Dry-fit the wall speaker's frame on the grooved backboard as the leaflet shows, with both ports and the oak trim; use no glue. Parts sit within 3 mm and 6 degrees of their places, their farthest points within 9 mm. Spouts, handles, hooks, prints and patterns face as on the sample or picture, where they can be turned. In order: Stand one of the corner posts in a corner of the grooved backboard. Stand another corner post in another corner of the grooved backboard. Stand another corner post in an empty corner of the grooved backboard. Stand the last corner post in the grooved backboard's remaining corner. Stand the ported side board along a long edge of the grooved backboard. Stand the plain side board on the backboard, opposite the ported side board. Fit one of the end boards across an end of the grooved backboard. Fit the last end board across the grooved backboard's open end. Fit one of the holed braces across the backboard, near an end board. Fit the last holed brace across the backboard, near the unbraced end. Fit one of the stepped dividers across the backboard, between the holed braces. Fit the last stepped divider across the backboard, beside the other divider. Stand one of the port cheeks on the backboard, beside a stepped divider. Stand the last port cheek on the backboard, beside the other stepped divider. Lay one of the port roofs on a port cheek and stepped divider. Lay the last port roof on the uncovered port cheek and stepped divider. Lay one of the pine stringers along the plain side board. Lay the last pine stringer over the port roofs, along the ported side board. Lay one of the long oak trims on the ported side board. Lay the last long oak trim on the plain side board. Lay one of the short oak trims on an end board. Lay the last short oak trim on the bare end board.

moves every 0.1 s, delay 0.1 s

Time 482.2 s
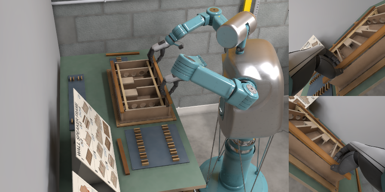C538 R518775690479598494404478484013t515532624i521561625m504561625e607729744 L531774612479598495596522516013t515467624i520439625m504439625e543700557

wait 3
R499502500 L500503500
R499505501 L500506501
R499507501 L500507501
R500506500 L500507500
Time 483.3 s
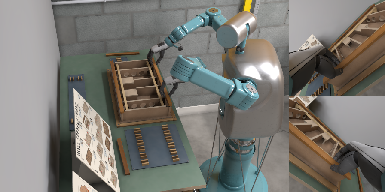C538 R517778690480598494403479484013t515532624i521560625m504561625e604729743 L531777611480598495597520516013t515467624i520439625m504439625e542703556

R497502493503499487500 L497503493503500487500
R499503495502499490500 L499505495502500490500
R500503498 L500505498502499494500
R500503499501500498500 L500505499e500500498
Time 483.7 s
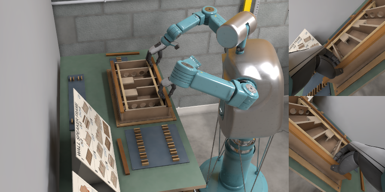C538 R517779689496600498402496483013t514532624i521560625m504561625e598726741 L531778610496600499599504517013t515467624i521439625m504439625e541705549

Re498498499 L500504499
R500503500 L500503500
R500503500 Lt501476490m500510495
hold
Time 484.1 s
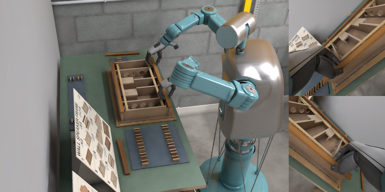C538 R517779689497600499402497483013t514532624i521560625m504561625e598726741 L531779610497600500598503517013t515467624i521439625m504439625e541705549

hold
Lt502475490i500517493
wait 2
R500504501 L500502500
L500503501
R500505501 L500504501
R500506501 L500505501
Lt502474489
